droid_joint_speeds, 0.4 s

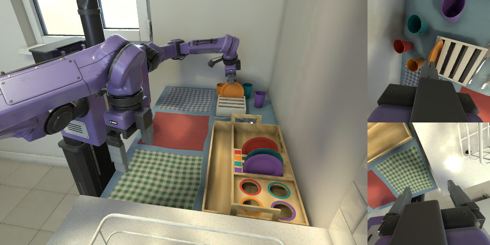R joints 155 70 54 129 -16 -123 97, 348 -260 1067, 0 0 -100, 0 -100 0, 94. L joints 152 99 38 121 -59 -142 91, 392 497 953, 3 39 -92, 27 -89 -36, 3. Torso joints 692. Base. Camera 621 -588 1405, -35 77 -54, 92 40 -2

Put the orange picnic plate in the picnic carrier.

[0.01, -0.01, 0.00, -0.01, 0.02, -0.01, 0.00, 0.00, -0.16, 0.02, 0.18, -0.02, -0.01, 0.01, -0.07, 1.00, -0.005, 0.000, 0.000, 0.000]
